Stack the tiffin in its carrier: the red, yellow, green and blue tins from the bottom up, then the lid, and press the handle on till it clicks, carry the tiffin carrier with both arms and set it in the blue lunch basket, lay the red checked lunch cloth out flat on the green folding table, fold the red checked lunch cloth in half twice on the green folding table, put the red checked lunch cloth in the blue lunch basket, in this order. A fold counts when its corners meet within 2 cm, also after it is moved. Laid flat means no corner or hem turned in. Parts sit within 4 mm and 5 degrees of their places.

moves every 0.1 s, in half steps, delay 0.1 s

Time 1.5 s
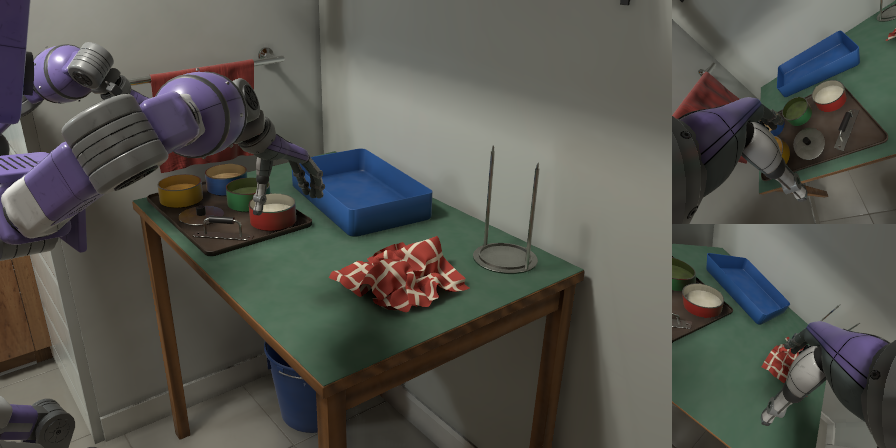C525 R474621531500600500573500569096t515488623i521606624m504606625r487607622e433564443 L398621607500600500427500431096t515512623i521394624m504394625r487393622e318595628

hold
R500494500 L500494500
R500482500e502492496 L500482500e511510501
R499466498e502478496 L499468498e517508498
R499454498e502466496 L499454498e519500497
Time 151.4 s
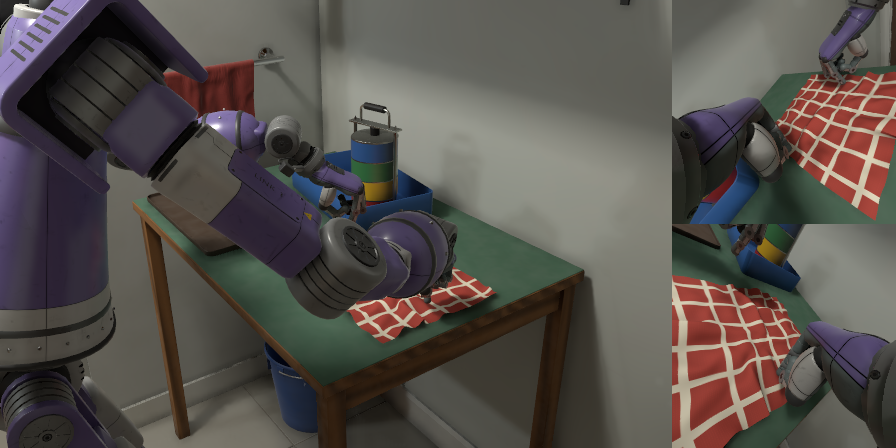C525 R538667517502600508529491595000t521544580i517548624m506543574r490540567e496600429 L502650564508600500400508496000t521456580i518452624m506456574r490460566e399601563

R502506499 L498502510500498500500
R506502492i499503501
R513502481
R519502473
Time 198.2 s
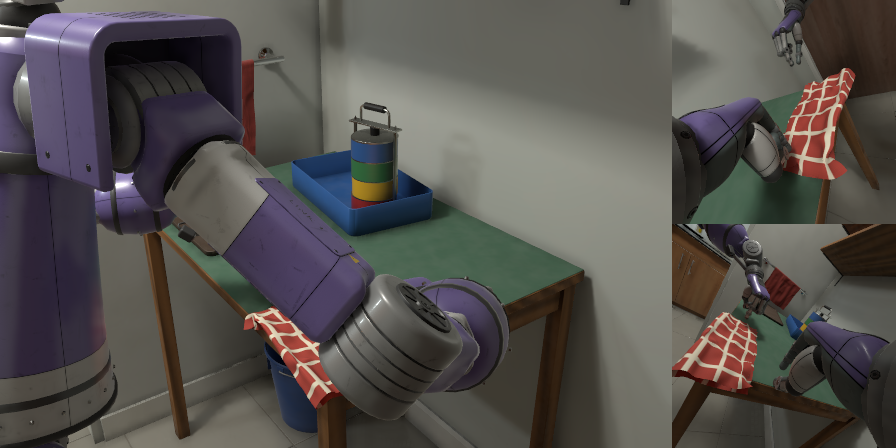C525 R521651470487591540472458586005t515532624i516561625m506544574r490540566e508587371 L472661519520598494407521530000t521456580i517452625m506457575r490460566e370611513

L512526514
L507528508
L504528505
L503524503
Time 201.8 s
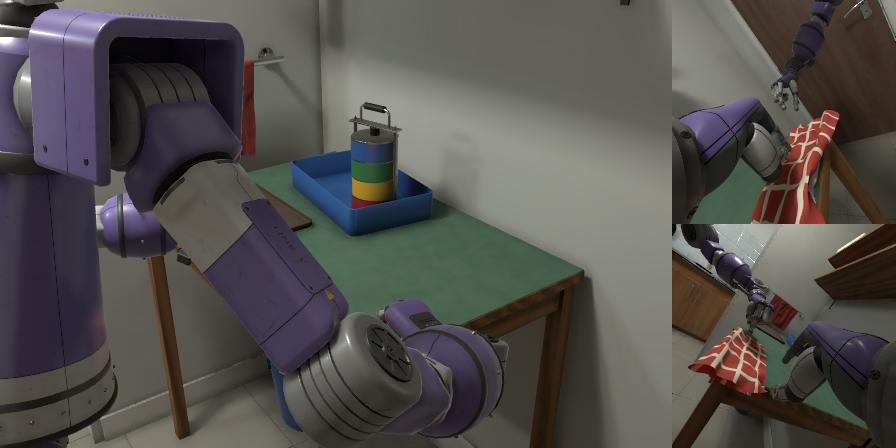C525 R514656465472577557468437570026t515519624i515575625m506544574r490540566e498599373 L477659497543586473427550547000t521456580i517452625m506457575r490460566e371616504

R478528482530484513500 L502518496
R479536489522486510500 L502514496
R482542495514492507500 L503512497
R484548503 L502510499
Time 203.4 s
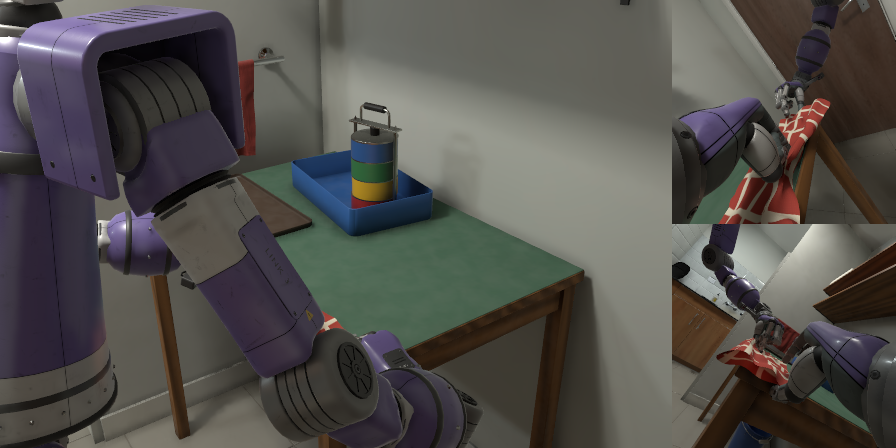C525 R503669472461564566467424556026t515518624i515575625m506544574r490540566e492611390 L477668496543586473427550546000t521456580i517452625m506457575r490460566e375618500

hold
R502500499t500503500i500497500
R503502497t500506500i500495500
R502504496i500495500
R502504496t500504500i500495500
R502502496t500504500i500495500
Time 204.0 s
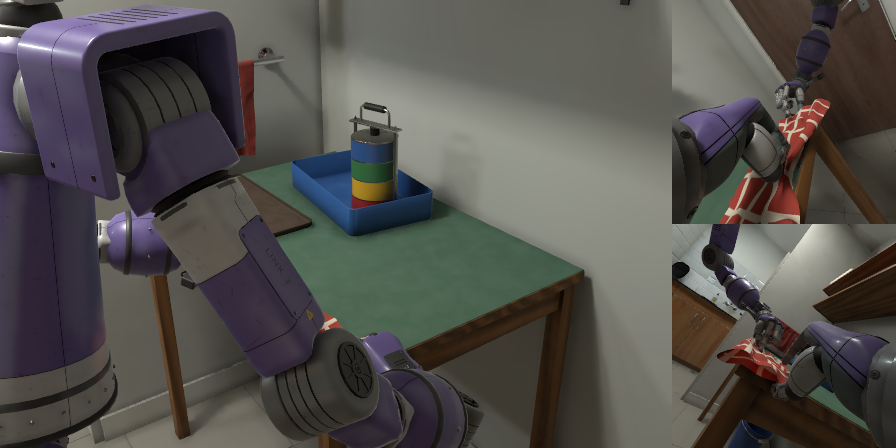C525 R503669471461564566467423556019t515524624i515571625m506544574r490540566e492611390 L477668496543586473427550547000t521456580i517452625m506457575r490460566e375618500

R503502497t500504500i500495500
R503504497t500504500i500494500
R502504496t500504500i500494500
R502504496t500504500i501494500
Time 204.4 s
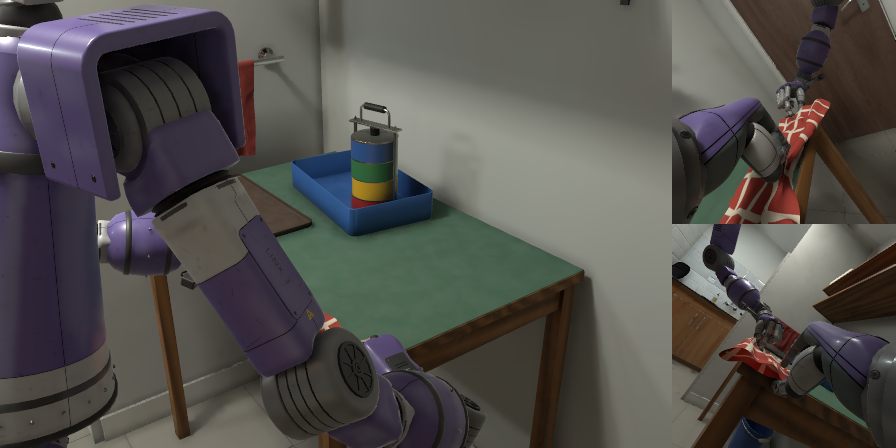C525 R504670471461564566468423556011t515528624i515565626m506544574r490540566e492612391 L477668496543586473427550547000t521456580i517452625m506457575r490460566e375618500

R502504496t500504500i501494500
R503504497t500504500i501494500
R502504496t499504500i500494500
R502502496t499504500i500494500
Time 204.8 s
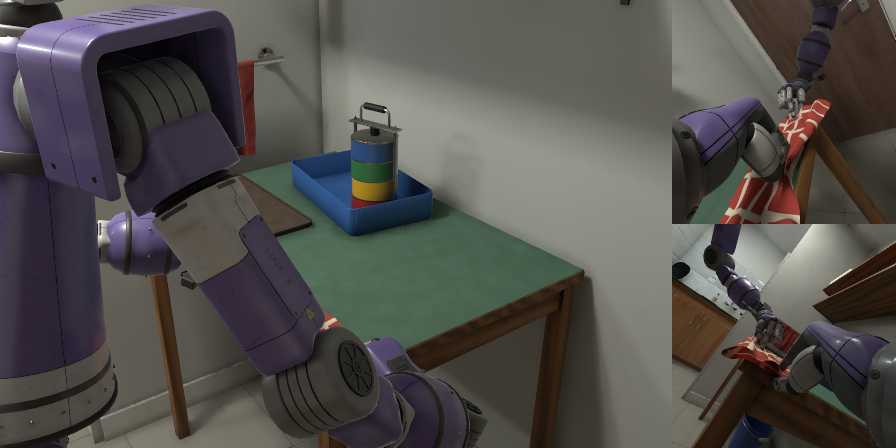C525 R504671470461564566468423556003t515532624i516557626m506544574r490540566e492612391 L477668496543586473427550547000t521456580i517452625m506457575r490460566e375618500

R502502496t500505500i501494499
R503504495t500505500i501492498
Rt501505500i501496499
R502506496t500506500
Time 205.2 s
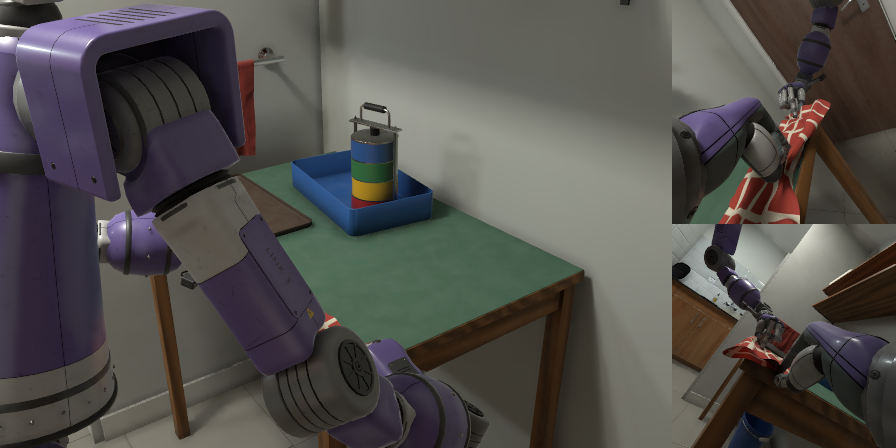C525 R504671469461564566468423555000t515537625i516557627m506544574r490540566e492612391 L477668496543586473427550547000t521456580i517452625m506457575r490460566e375618500

Rt500506500
Rt500507499
Rt500507499
R500502500t501507498i501489497
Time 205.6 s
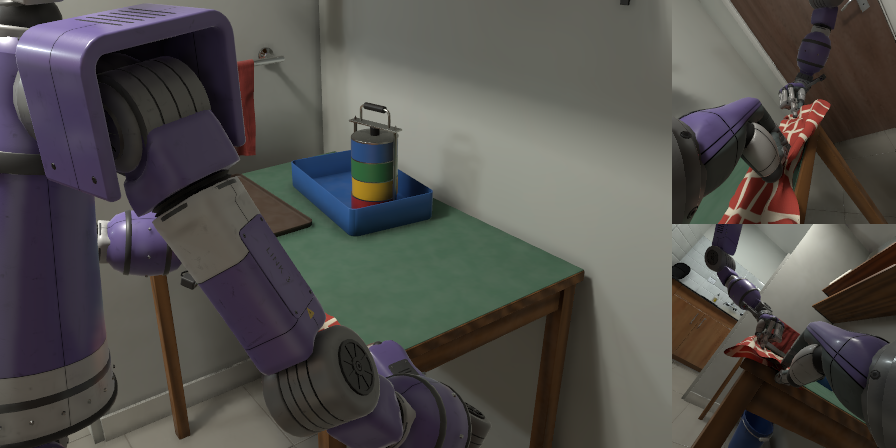C525 R505671469461564566468423555000t515541625i516559627m506544574r490540566e492612391 L477668496543586473427550546000t521456580i517452625m506457575r490460566e375618500

Rt502512495i503481494m500500498r500500498
Rt503519491i505473489m500500497r500500497
Rt503521490i505471488m500500497
Ri505471488m500500497r500500497
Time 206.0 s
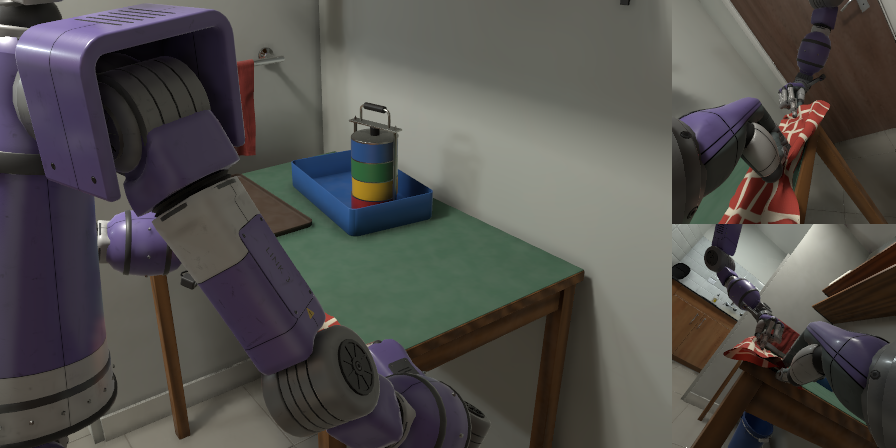C525 R505671469461564567468423555000t515544624i516558627m506544572r490540563e492612391 L477668496543586473427550546000t521456580i517452625m506457575r490460566e375618500

Rm500500497r500500497
Rm500500497
Rm500500497r500501497
Rm500500497
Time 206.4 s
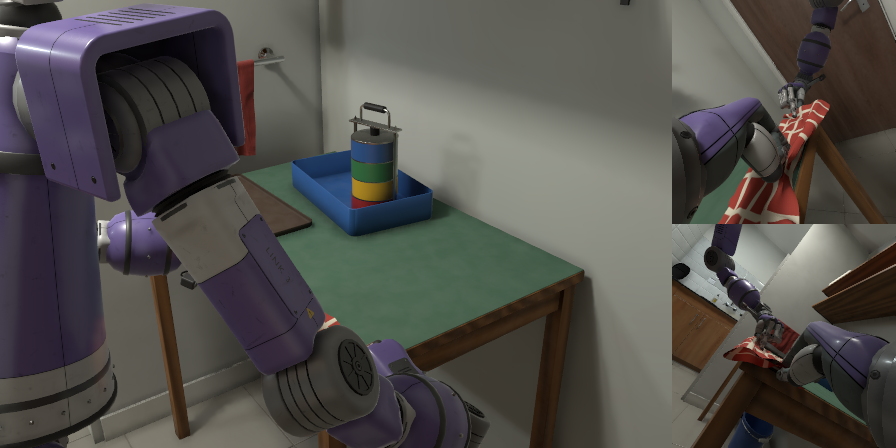C525 R505671469461564567468423555000t515544624i516558627m506544568r490540560e492612391 L477668496543586473427550546000t521456580i517452625m506457575r490460566e375618500

R502498499495500497500m500500497r500501497
R500482500486500493500m500500497
R498464504482500489500r500501498 L500500500
R494448508482500489500m500501498
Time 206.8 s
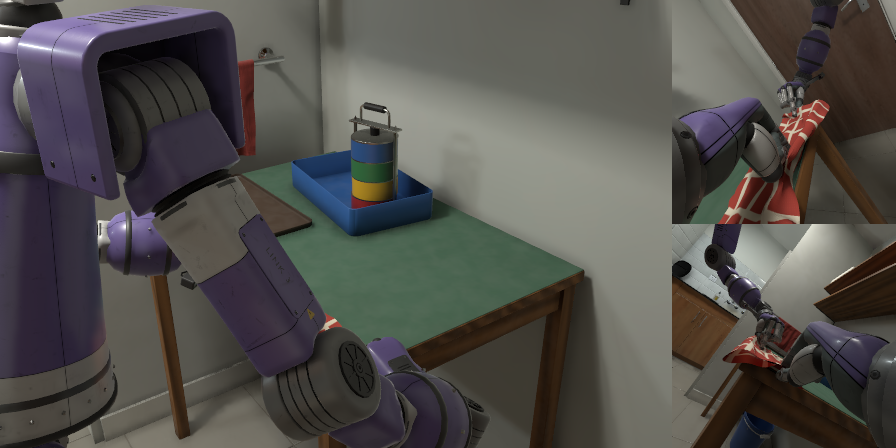C525 R505668469463569562465427560000t515544624i516556627m506544564r490541557e493609385 L477668496543586473427550546000t521456580i517452625m506457575r490460566e375618500

R489440518481500490500r500501499e527454446
R483432529478500487500r500501499
R473430539477500486500
R466430552474500486500
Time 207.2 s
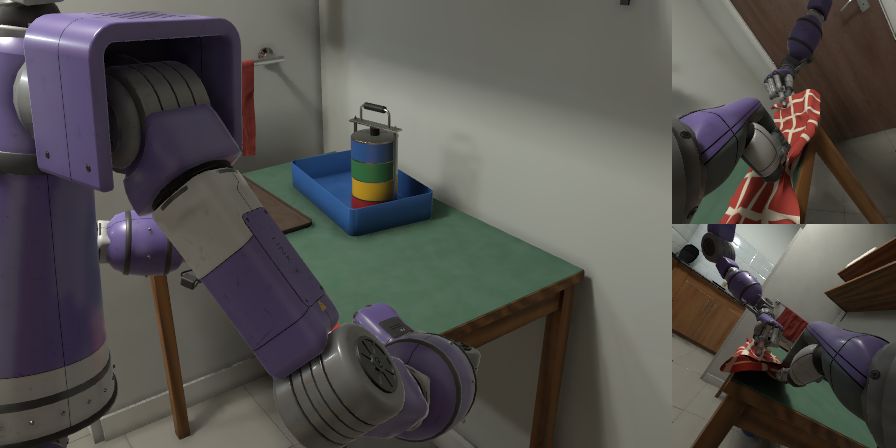C525 R502656473470580551459440569000t515544624i516557627m506545563r490543556e500598375 L477668496543586473427550547000t521456580i517452625m506457575r490460566e375618500

R461438561474498486500
R459448568474498486500
R470466553482500489500
R484482527490502495500
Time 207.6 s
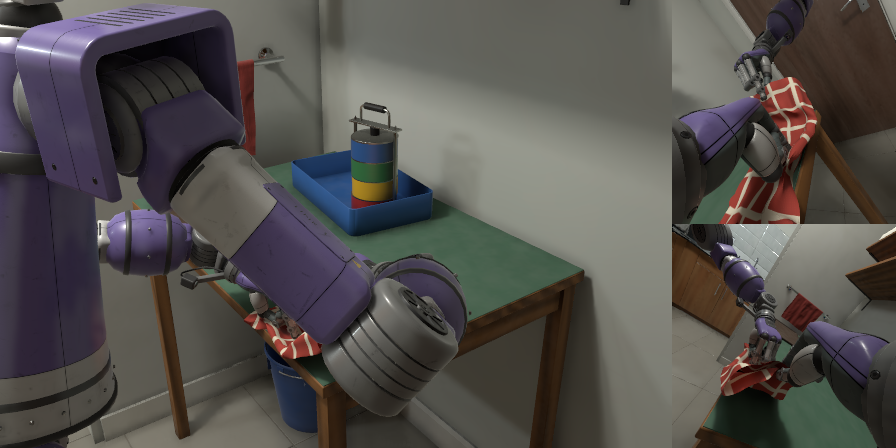C525 R495645485479591536453459578000t515544624i516557627m506545563r490543556e512590382 L477668496543586473427550546000t521456580i517452625m506457575r490460566e375618500

hold
R499500498
hold
hold
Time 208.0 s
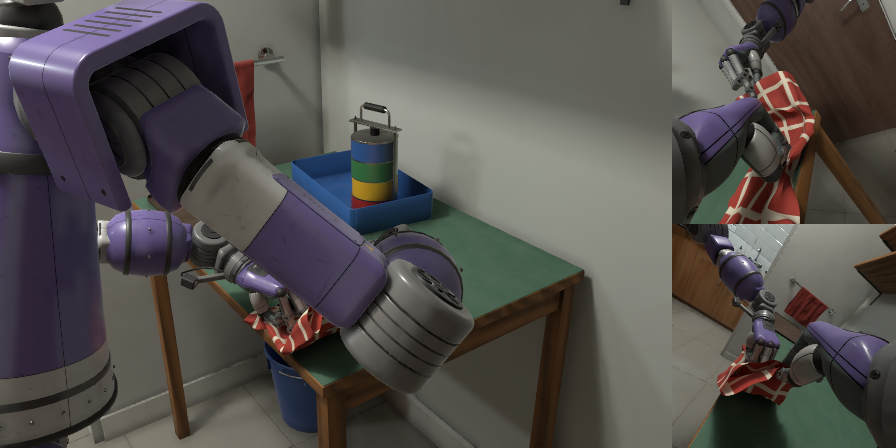C525 R493644486480592533453461580000t515544624i516557627m506545563r490543556e513589382 L477668496543586473427550547000t521456580i517452625m506457575r490460566e375618500

R498500501 L495478507
R497498505499500498500 L486454515
R491496514492502494500 L467436529500496500500
R484492525485502492500 L447436539498492501500
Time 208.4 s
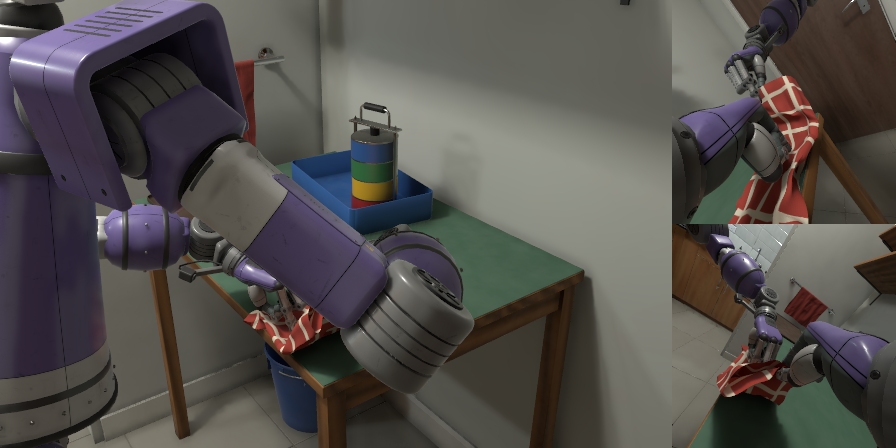C525 R493644487481593533453462580000t515544624i516557627m506545563r490543556e513589384 L476662498543586474427550546000t521456580i517452625m506457575r490460566e369616503

R475490538477504489500 L425446545498486501500
R467490550471506485500 L409462542500480500500
R465494557467508481500 L397480537500474500500
R465498560464508481500 L394490534500472500500e385460481
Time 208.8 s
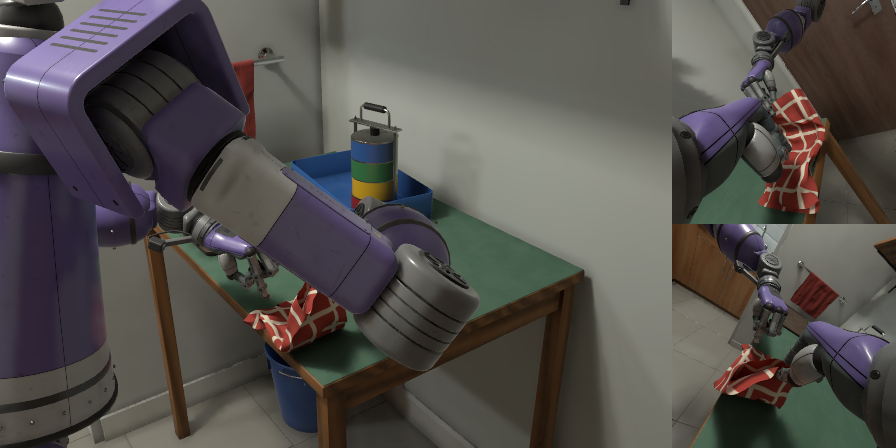C525 R488642495490598517453481586000t515545624i516557627m506545563r490543556e516592397 L459652507545587479422550538000t521456580i517452625m506457575r490460566e349611504

R466504562464508481500 L398498529499470498500e394456473
R468510560464508481500 L406500527499472498500
R468516555466508482500 L421502522500474500500
R467524553464508484500 L432502517500476500500
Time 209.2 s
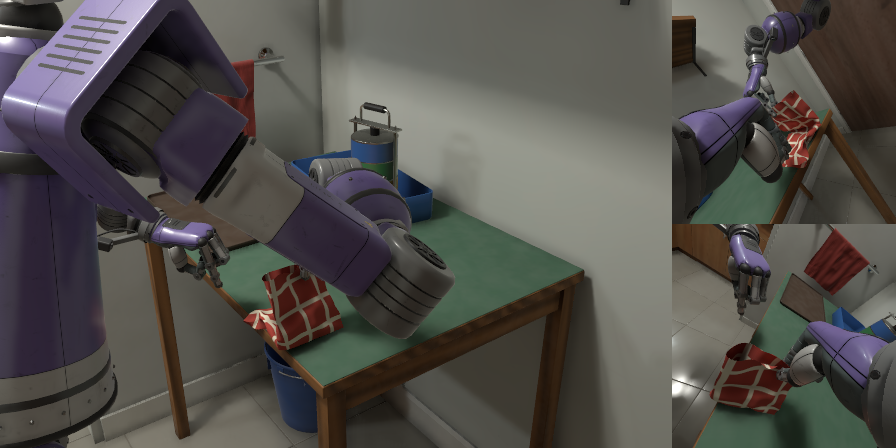C525 R481644506504600492457509590000t515545624i516557627m506545563r490543556e512597422 L439651513549586488416550521000t521456580i517452625m506457575r490460566e329602498

R469530549463506485500 L450502512500478500500
R473534545463506485500 L464502510500484500500
R476538540464506484500 L481500506500490500500
R479540537464506484500
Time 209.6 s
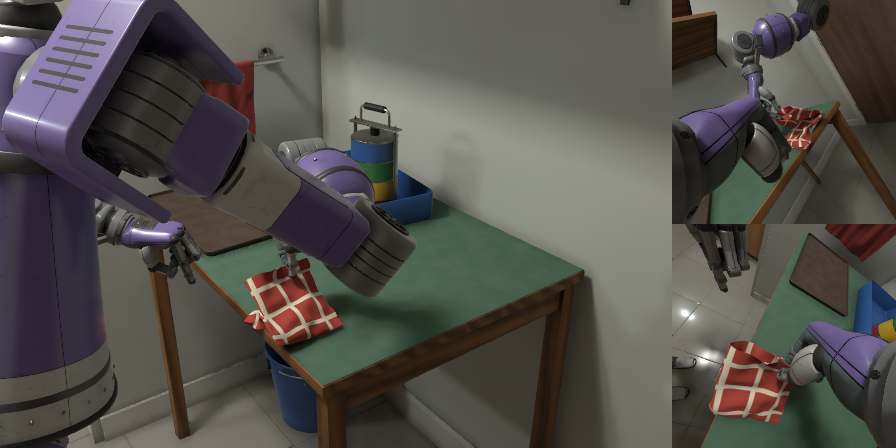C525 R476650515513593466464537586000t515545624i516557627m506545563r490543556e502597444 L429651516550587495414550509000t521456580i517452625m506457575r490460566e322598493

R484542530466506485500
R487542522468506488500
R492538515472506490500
R495532510476504491500
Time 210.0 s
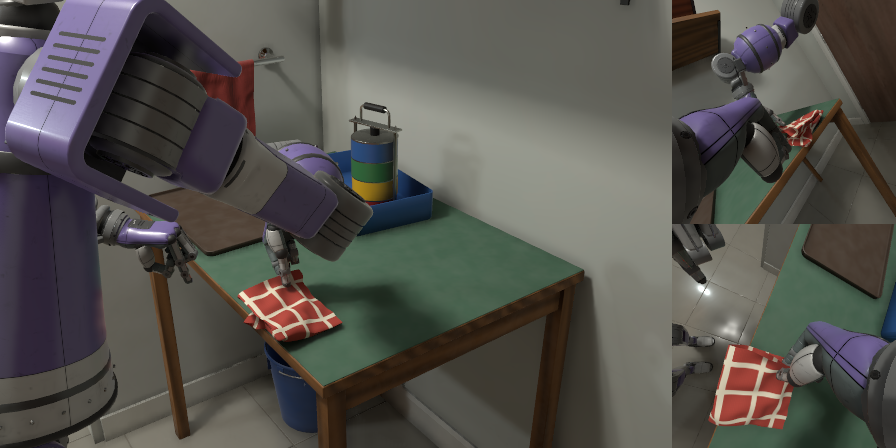C525 R473658520520580443472560575000t515545624i516557627m506545563r490543556e489594461 L429651516550587495414550508000t521456580i517452625m506457575r490460566e322598492

R497528505482504492500e457482545
R498522504486502493500e465482536
R501512502493502495500e480488520
Re494496508
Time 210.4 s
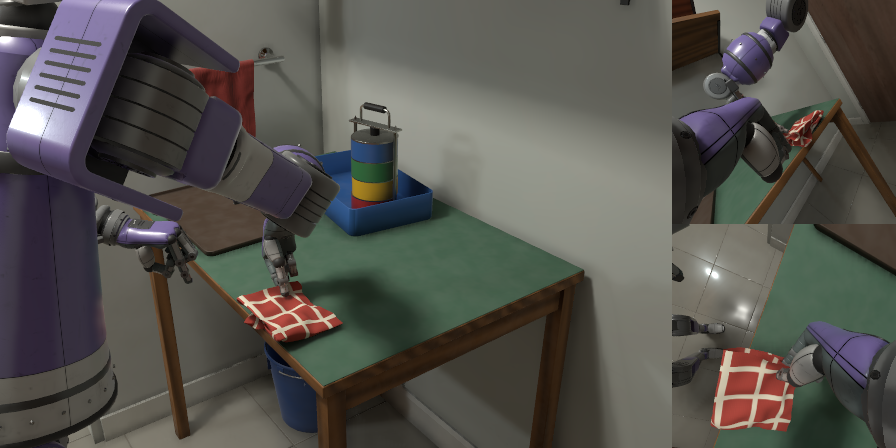C525 R472663521522571433477570567000t515545624i516557627m506545563r490543556e482591468 L429651516550587495414550508000t521456580i517452625m506457575r490460566e322598492

R500500500500500500500
R500500500
hold
hold
L504504507500498494500
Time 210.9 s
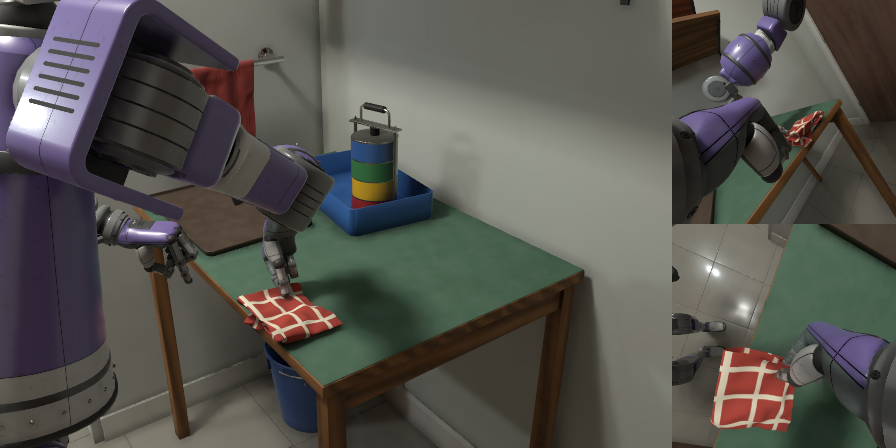C525 R472663520522571433477571567000t515545624i516557627m506545563r490543556e482590468 L429651516550586495414550508000t521456580i517452625m506457575r490460566e322598492

L510508515501494489500
L518512527500490479500
L523516535502488472500
L524518540501486467500
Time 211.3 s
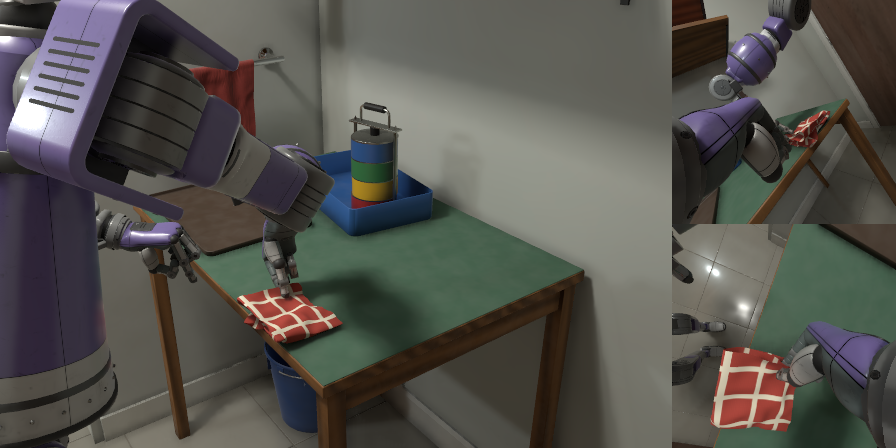C525 R472663520522571433477571567000t515545624i516557627m506545563r490543556e482590468 L432653520559581498420559504000t521456580i517452625m506457575r490460566e329607484

L527520540502484466500
L529520541501482465500
L527520540501482467500
L527518540502484469500
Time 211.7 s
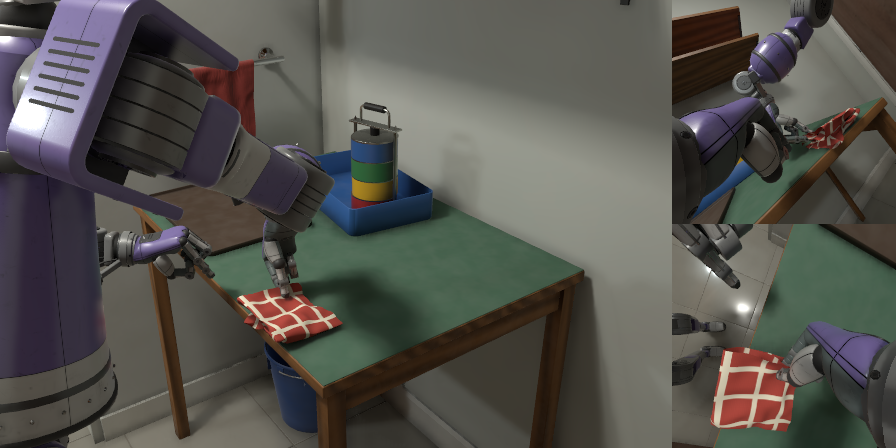C525 R472663520522571433477571567000t515545624i516557627m506545563r490543556e482590468 L438656529577564507437577497000t521456580i517452625m506457575r490460566e345618475

L527518537502486469500
L521514530502488475500
L514510519501490483500
L506506510
